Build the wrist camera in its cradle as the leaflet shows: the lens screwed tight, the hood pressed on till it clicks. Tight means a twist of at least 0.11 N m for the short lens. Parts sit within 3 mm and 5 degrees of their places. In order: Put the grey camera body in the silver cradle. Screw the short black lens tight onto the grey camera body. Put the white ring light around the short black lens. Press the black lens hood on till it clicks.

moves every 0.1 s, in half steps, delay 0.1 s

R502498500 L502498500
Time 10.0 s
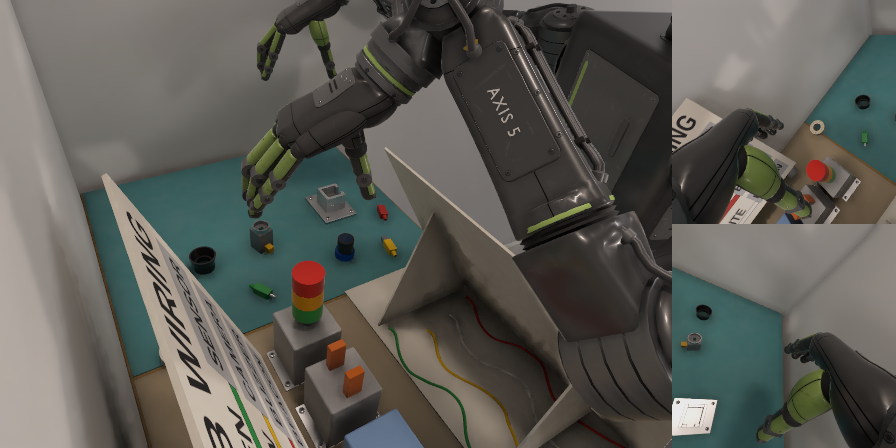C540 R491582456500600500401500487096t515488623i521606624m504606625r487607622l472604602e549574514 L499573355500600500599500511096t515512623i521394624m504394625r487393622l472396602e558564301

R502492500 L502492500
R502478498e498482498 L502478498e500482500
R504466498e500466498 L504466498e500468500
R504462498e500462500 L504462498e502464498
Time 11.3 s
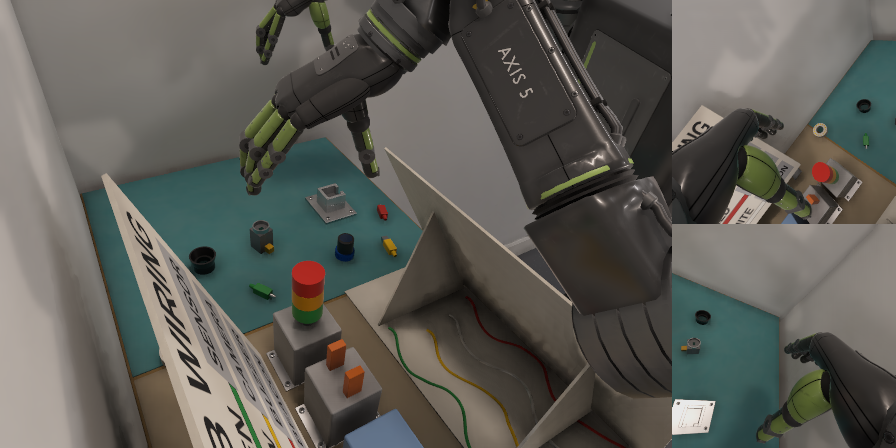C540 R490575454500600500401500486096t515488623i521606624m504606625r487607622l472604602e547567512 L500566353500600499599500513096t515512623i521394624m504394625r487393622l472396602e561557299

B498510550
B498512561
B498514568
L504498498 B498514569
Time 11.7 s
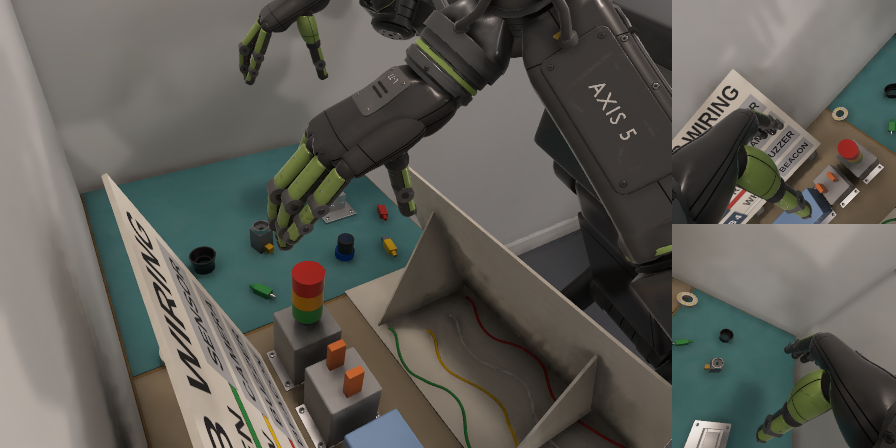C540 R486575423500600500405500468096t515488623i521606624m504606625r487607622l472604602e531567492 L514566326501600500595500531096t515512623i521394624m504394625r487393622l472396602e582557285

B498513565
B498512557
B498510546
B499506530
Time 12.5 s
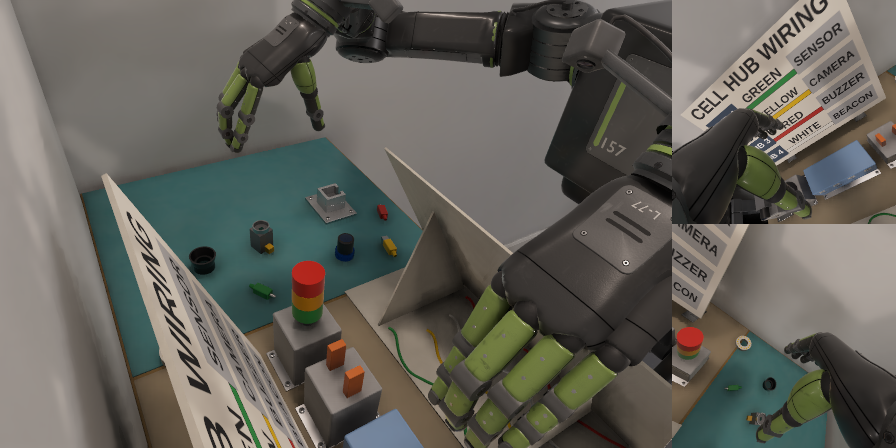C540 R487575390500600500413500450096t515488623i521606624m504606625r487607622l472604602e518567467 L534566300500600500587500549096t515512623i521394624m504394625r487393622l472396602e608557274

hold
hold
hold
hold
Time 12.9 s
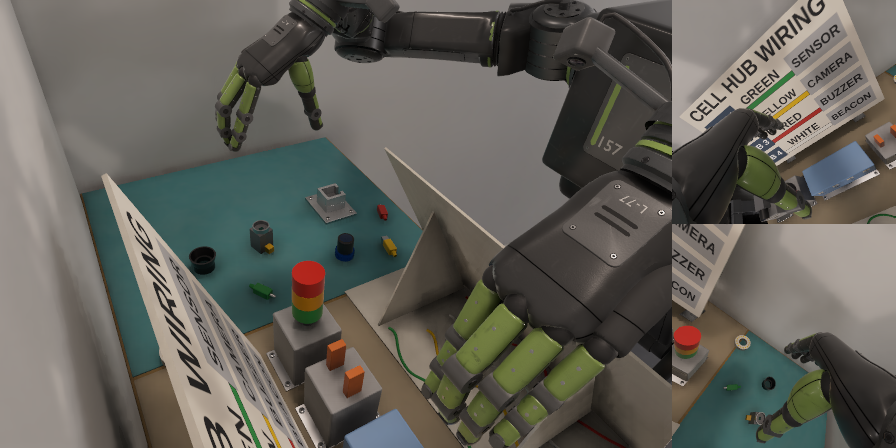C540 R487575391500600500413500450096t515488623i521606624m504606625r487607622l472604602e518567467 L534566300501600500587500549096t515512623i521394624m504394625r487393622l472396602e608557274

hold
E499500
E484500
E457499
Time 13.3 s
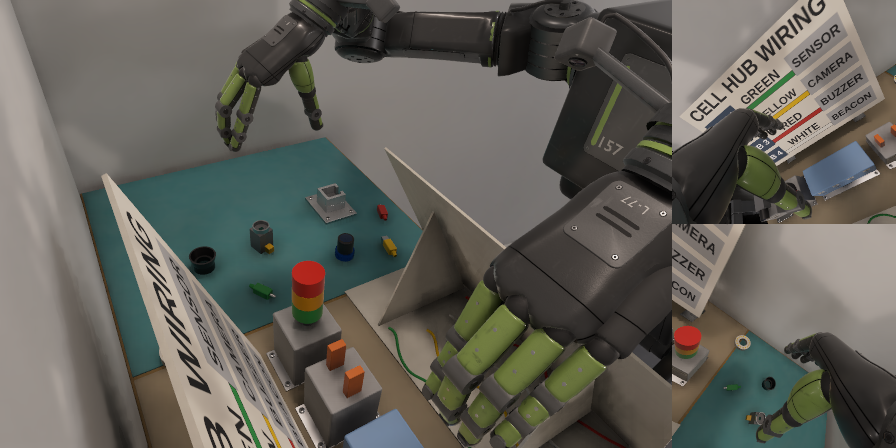C540 R487575391500600500413500450096t515488623i521606624m504606625r487607622l472604602e518567467 L533566301501600500587500549096t515512623i521394624m504394625r487393622l472396602e608557274

E428499
E414498
E423499
E450499
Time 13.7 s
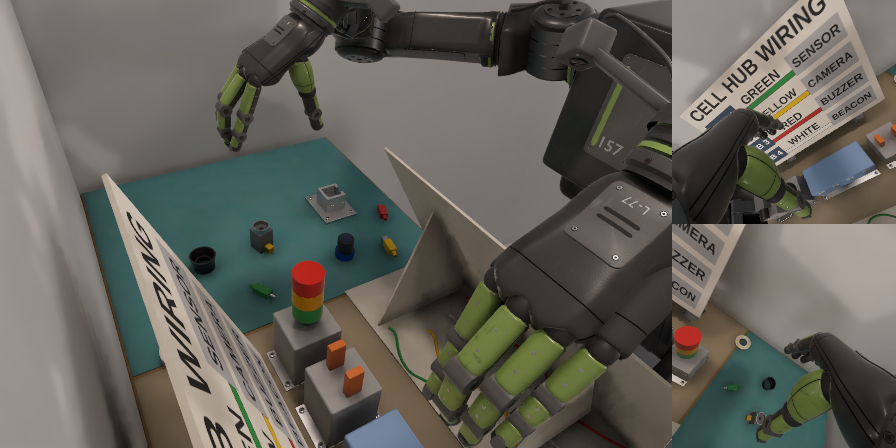C540 R487575391500600500413500450096t515488623i521606624m504606625r487607622l472604602e518567467 L534566300501600500587500549096t515512623i521394624m504394625r487393622l472396602e608557274

hold
hold
hold
hold
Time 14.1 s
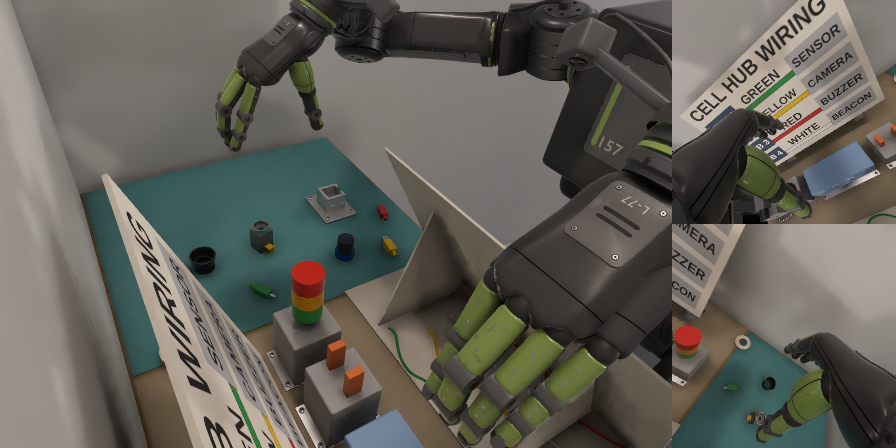C540 R487575391500600500413500450096t515488623i521606624m504606625r487607622l472604602e518567467 L533566300501600500587500549096t515512623i521394624m504394625r487393622l472396602e608557274

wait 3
Rr500498500
Ri501500500m501500500r500475500l501490505
Ri502500500m502500500r501445484l504460505
Ri502500500r502442458l507438483
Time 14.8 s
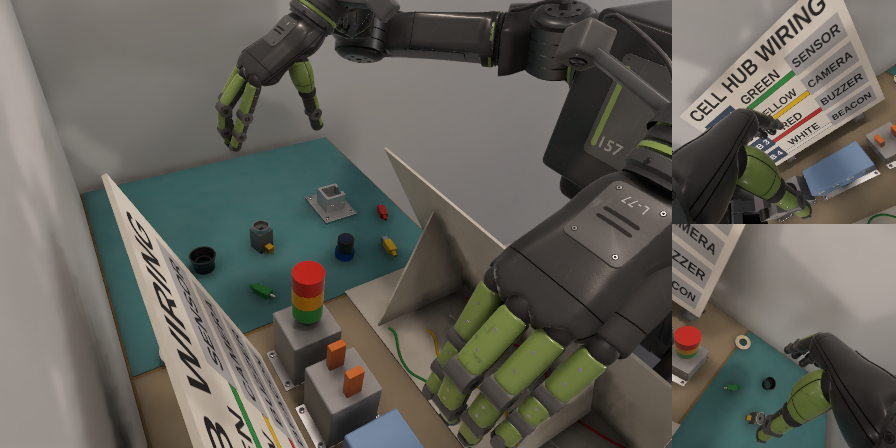C540 R487575391500600500413500450096t515488623i522605624m505606625r488576620l473588609e518567467 L533566300501600500587500549096t515512623i521394624m504394625r487393622l472396602e608557274

Rr502464448l506450456
Rr501489464l503478457
Rl500499478
Rr500501496l500501494
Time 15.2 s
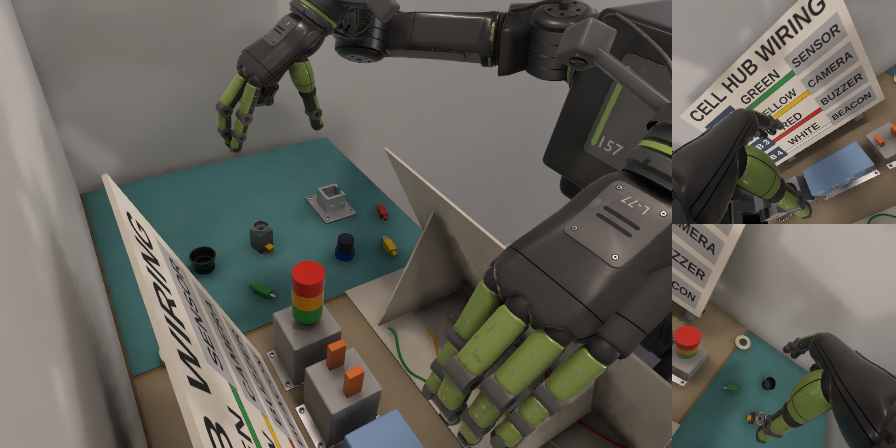C540 R487575391500600500413500450096t515488623i523606624m506606625r490540568l479538564e518567467 L533566301501600500587500549096t515512623i521394624m504394625r487393622l472396602e608557274

R502500502500502500500t500506501i500491501m500493500r500500498l500501496
R500508506500508500500t500512501i500485501m500488500
R499520510500516500500t500513501i501487500m500488500
R495530514500524500500t500513500i501489500m500488500
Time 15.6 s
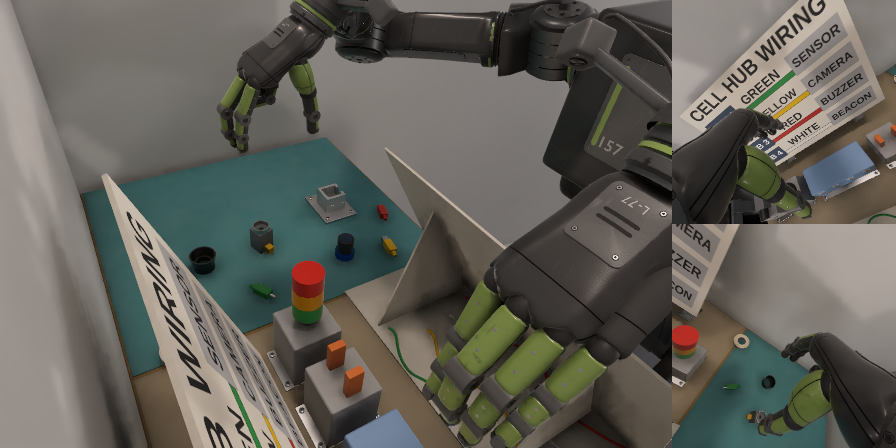C540 R486578392500600500410500456079t515499624i523591625m506595625r490540566l478539560e519568468 L533566300501600500587500549096t515512623i521394624m504394625r487393622l472396602e608557274

R493538518500530500500t500513500i500488500m500488500
R491542523500532502500t500513500i500489500m500488500
R491546523500534500500t500505500i500495500m500490500
R491546523500536500500t500503500i500497500m500495500
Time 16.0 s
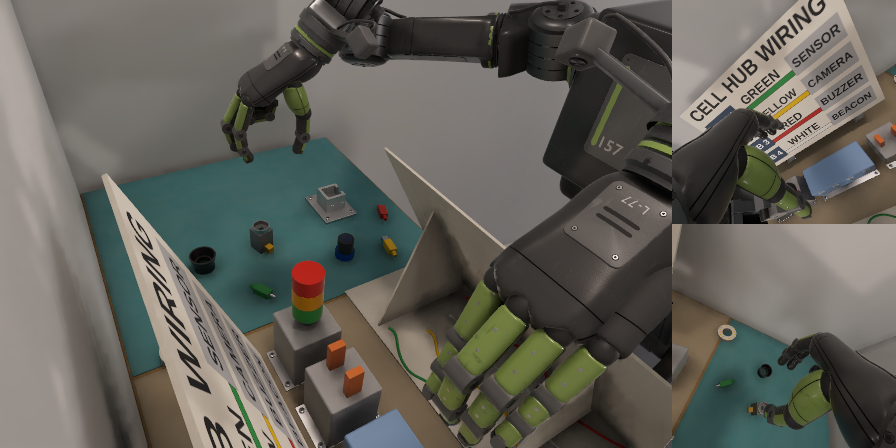C540 R484587396500600500402500478051t515513624i524579625m506580625r490540566l478539560e520571470 L533566301501600500587500549096t515512623i521394624m504394625r487393622l472396602e608557274

R491546523500536500500t500503500m501497500
R491546523502536500500t500499500i500499500m501499500
R491544523502536502500t500506499i500496499m500496499l501500499
R491546523500536502500t500501500i500499500m500499500l501500500e502502504
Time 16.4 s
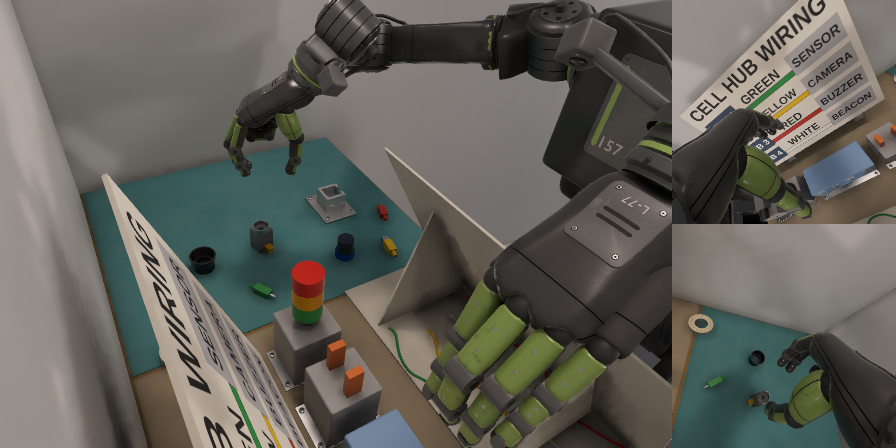C540 R481599401500600500400500508044t515516624i524576625m506576625r490540566l479539560e521575471 L533566300501600500587500549096t515512623i521394624m504394625r487393622l472396602e608557274

R491546523500536500500t500507500i500497500m500497500r500501499l501500499e500492504
R491544523500536500500t500499500i500502500m500502500r500500501l500499500e498494500
R491544521500536500500t500499500e498500496
R491546521500536500500i500502500m500502500r500500501e498500496
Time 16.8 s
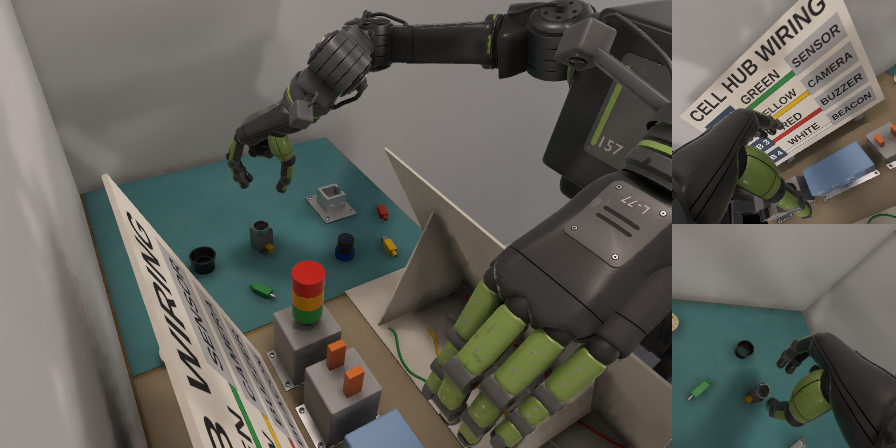C540 R479608406500600500405500532044t515517624i524577625m506577625r490540566l478539560e521574472 L534566301501600500587500549096t515512623i521394624m504394625r487393622l472396602e608557274

R493546518500534500500e495496490
R493548518500534502500l501501500e495500488
R495546516500536502500e493500484
R497544514500532500500e493500482
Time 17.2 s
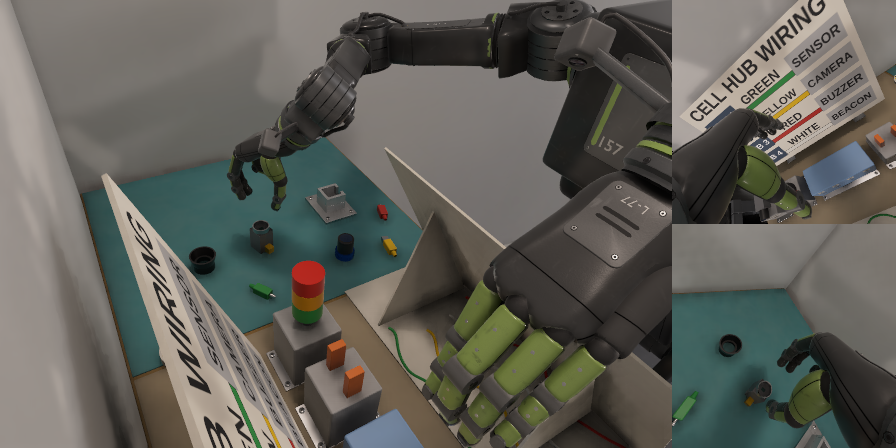C540 R477620410500600500419500558046t515517624i524577625m506578625r490540566l479539560e521573470 L533566301501600500587500549096t515512623i521394624m504394625r487393622l472396602e608557274

R499538510500528500500e493500480
R500530504500522500500e493500480
R502520502500516500500e493498482
R502508502e498502492
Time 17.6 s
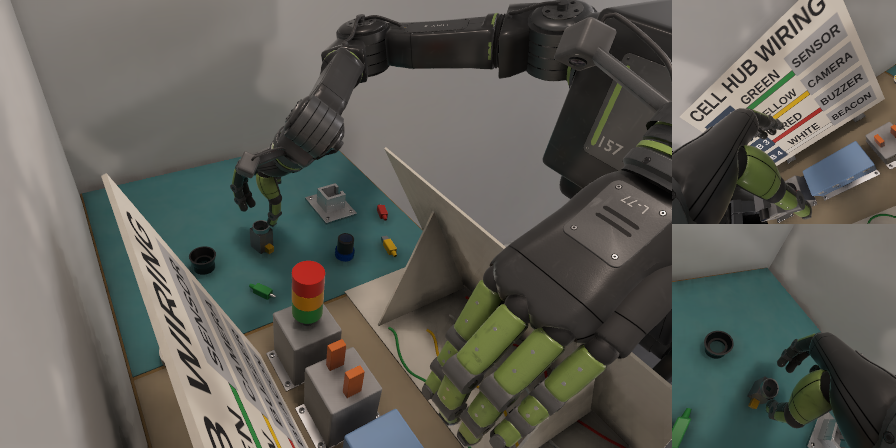C540 R477626411500600500428500569046t515516624i524577625m506578625r490540566l479539560e519573467 L533566300501600500587500549096t515512623i521394624m504394625r487393622l472396602e608557274

R502500500e498500492
Re498498494
hold
hold
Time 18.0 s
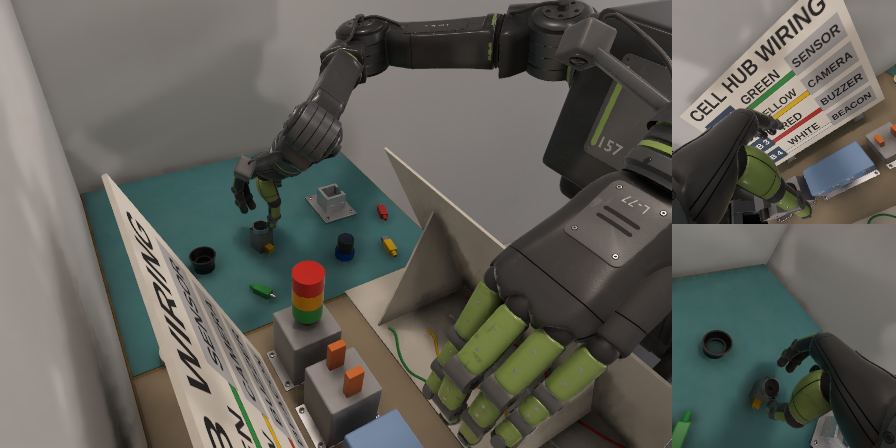C540 R477626411500600500428500569046t515516624i524577625m506578625r490540566l479539560e519573467 L533566300501600500587500549096t515512623i521394624m504394625r487393622l472396602e608557274

hold
hold
R504494500
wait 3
R502510502500502500500
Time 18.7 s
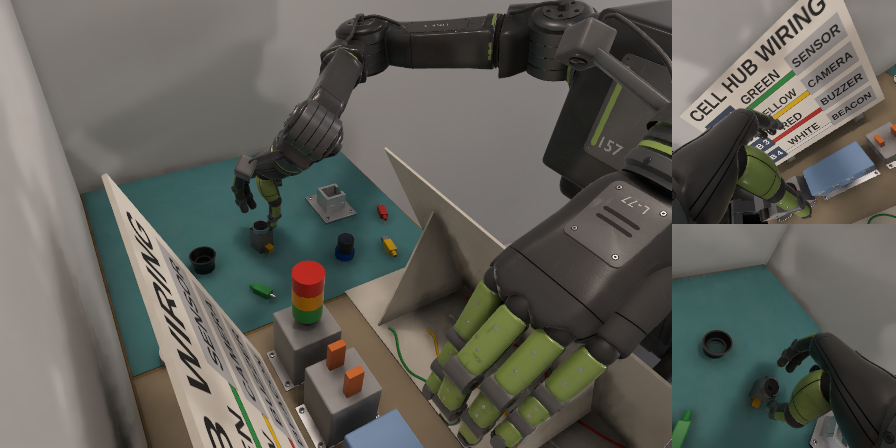C540 R477626411500600500428500569046t515516624i524577625m506578625r490540566l479539560e519573467 L533566301501600500587500549096t515512623i521394624m504394625r487393622l472396602e608557274

R502524502
R502534500
R502536500500502500500
R502530500
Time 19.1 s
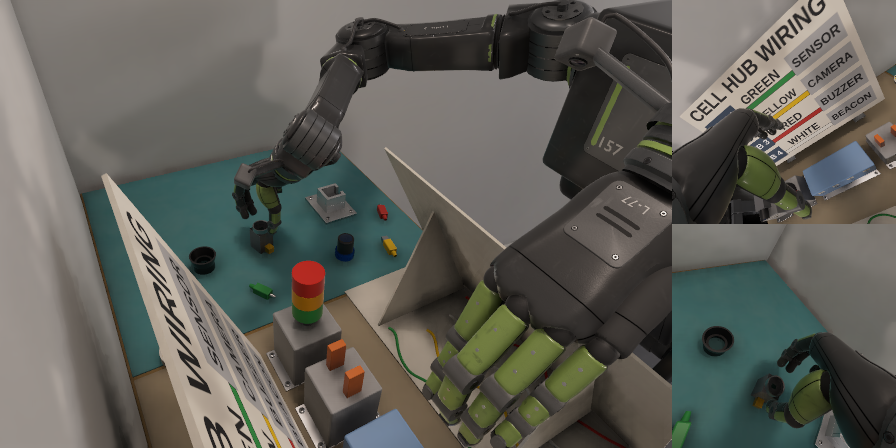C540 R477633411500600500429500570046t515516624i524577625m506578625r490540566l479539560e520575466 L533566301501600500587500549096t515512623i521394624m504394625r487393622l472396602e608557274

R502520502
R502510502
hold
hold
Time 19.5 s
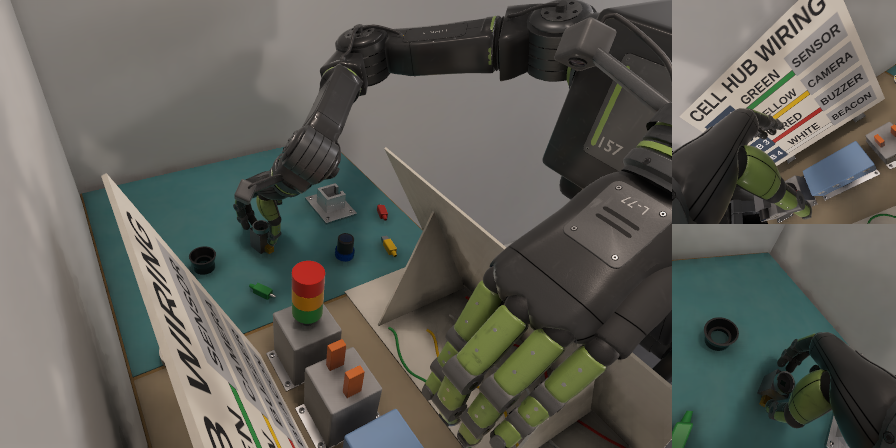C540 R477636411500600500429500571046t515516624i524577625m506578625r490540566l479539560e520577466 L534566301501600500587500549096t515512623i521394624m504394625r487393622l472396602e608557274

hold
Rt500505500i500496500m500495500
hold
Rt500505500i500496500m500495500
Rt500504500i500496500m500495500
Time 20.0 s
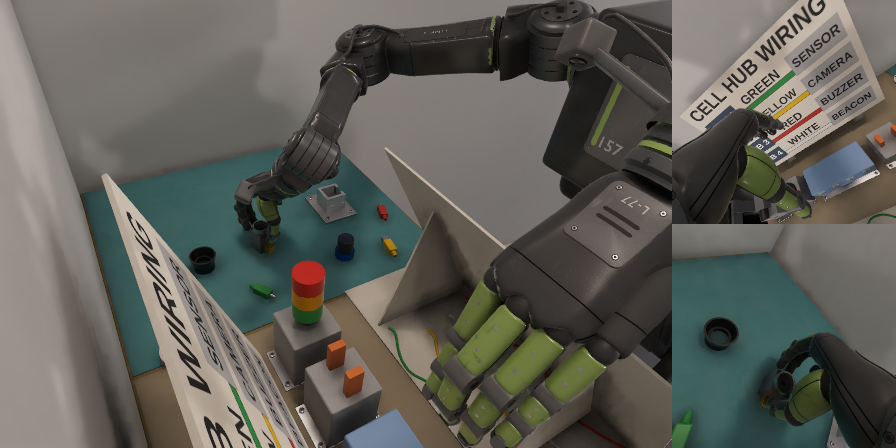C540 R477636411500600500429500571037t515521624i524573625m506573625r490540566l479539560e520577466 L533566300501600500587500549096t515512623i521394624m504394625r487393622l472396602e608557274

Rt500504500i500496500m500495500
Rt500504500i500496500m500495500
Rt500504500i500496500m500495500
Rt500504500i500496500m500495500
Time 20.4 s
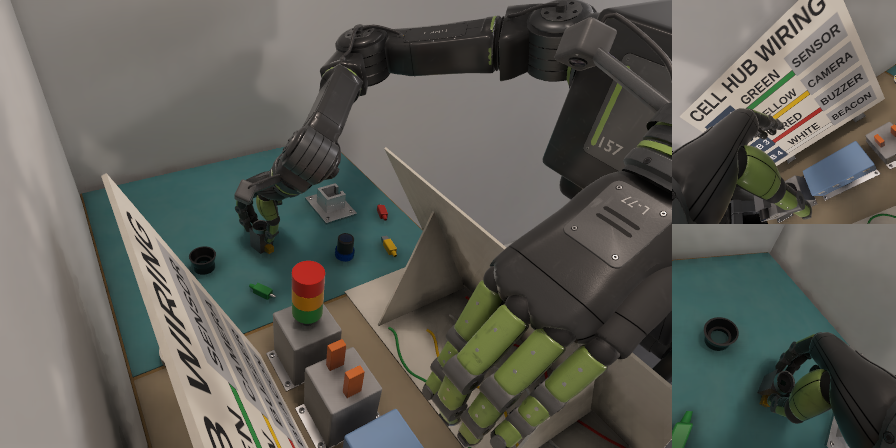C540 R477636411500600500429500571028t515525624i524568625m506567625r490540566l479539560e520577466 L533566300501600500587500549096t515512623i521394624m504394625r487393622l472396602e608557274

Rt500499500i500496500m500501500
Ri500496501m500501500
R502494500t500506499i500499500m500496499
R502488500t501516496i499496498m500492497r500500497l500500498
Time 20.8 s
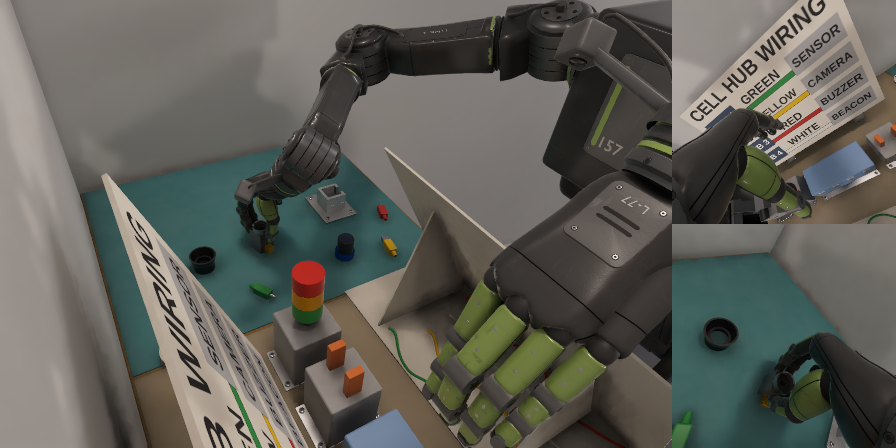C540 R477636411500600500429500571027t515524625i524566626m506566625r490540566l479539560e520577466 L533566301501600500587500549096t515512623i521394624m504394625r487393622l472396602e608557274

R502482500t502523494i499493497m499489496
R502476500t502523493i499491497m499489496r500500497l501500497
R504476500i499490497r500500497
R504480500r500500497l501500498
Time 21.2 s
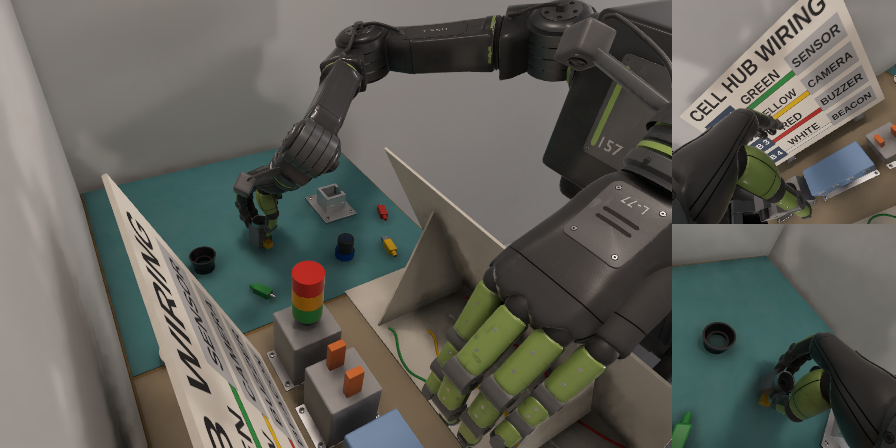C540 R477632411500600500429500571023t516527624i524566625m506566625r490540563l479539557e519575466 L533566301501600500587500549096t515512623i521394624m504394625r487393622l472396602e608557274

R502486500t501521494r500500497l500500498
Rr500500497l500500498
hold
Rr500501497l500501498
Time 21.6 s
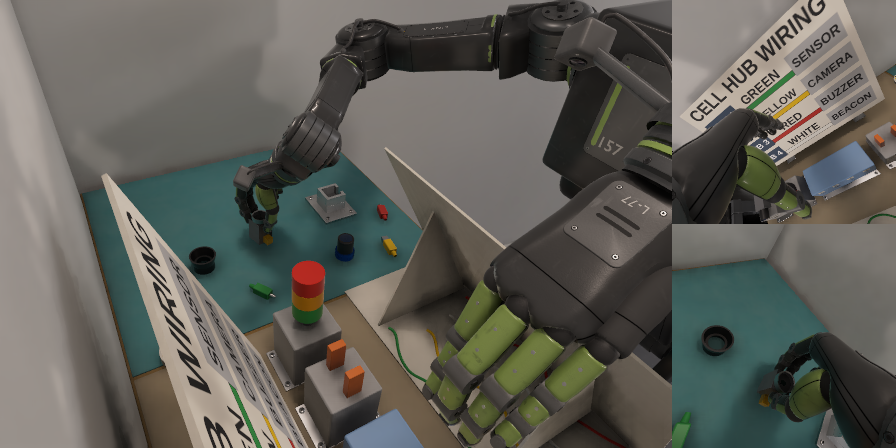C540 R477630411500600500429500571023t515527624i524566625m506566625r490540559l479540553e519575466 L533566301501600500587500549096t515512623i521394624m504394625r487393622l472396602e608557274

hold
R504492500500496500500
R506484504500488500500r500501499l500501498
R513480511500480500500
R523480521500474500500
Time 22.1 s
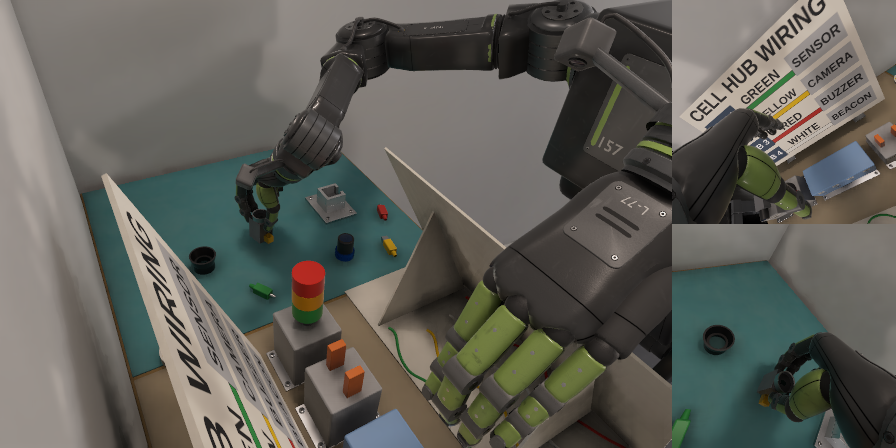C540 R477629412500600500425500566023t515527624i524566625m506566625r490541557l478541552e520573469 L533566300501600500587500549096t515512623i521394624m504394625r487393622l472396602e608557274

R528480526500470500500r500501499
R530482530500466500500
R532484532500464500500
R534486534500464500500
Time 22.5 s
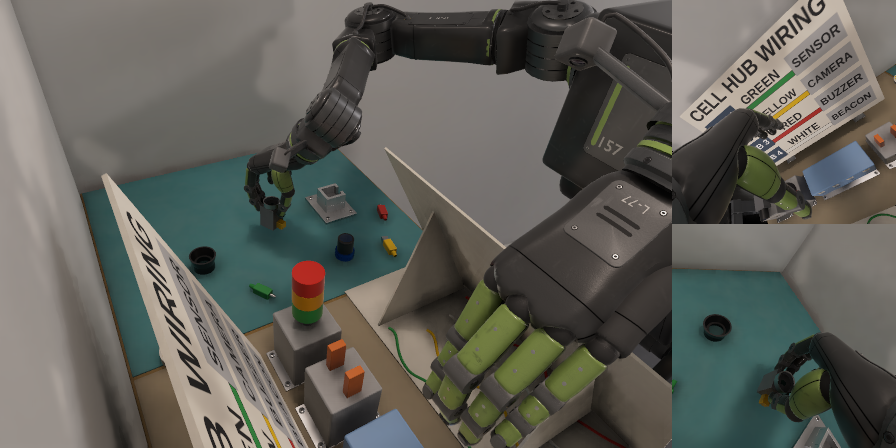C540 R484625418500600500410500544023t515527624i524566625m506566625r490542556l478541551e526569482 L534566301501600500587500549096t515512623i521394624m504394625r487393622l472396602e608557274

R536488534500464500500
R536488532500464500500
R534486532500464500500
R534486532500466500500
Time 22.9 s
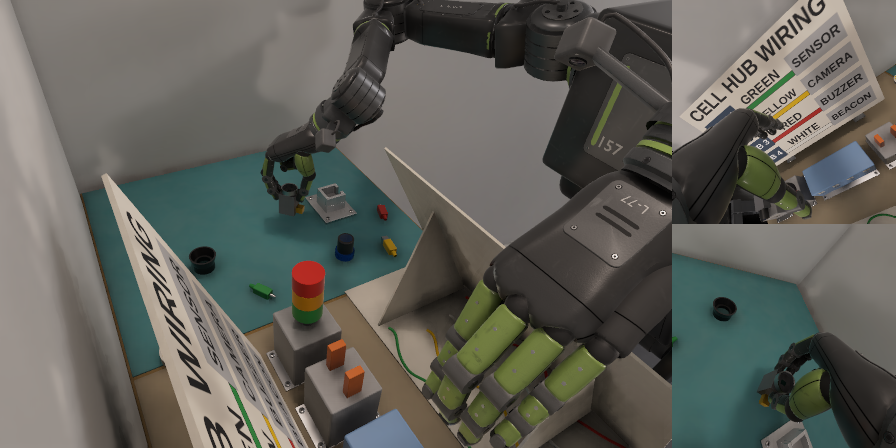C540 R490623425500600500402500521023t515527624i524566625m506566625r490542556l478541551e536564495 L533566301501600500587500549096t515512623i521394624m504394625r487393622l472396602e608557274

R534488532500466500500
R534488532500464500500
R534488534500464500500
R536488534498464500500
